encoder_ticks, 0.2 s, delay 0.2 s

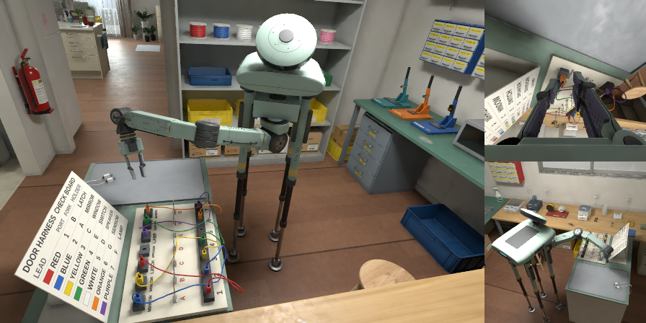R joints 41 108 100 64 84 110 37, 490 -539 161, 31 30 -90, -68 73 0, 27. Torso joints 613. Base. Camera 1381 -20 861, -84 -8 -54, -14 99 7
2516,3275,3188,2774,3006,3302,2464,27,613,0,0,2048

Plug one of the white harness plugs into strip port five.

2575,3225,3129,2621,2944,3225,2217,27,613,0,0,2048
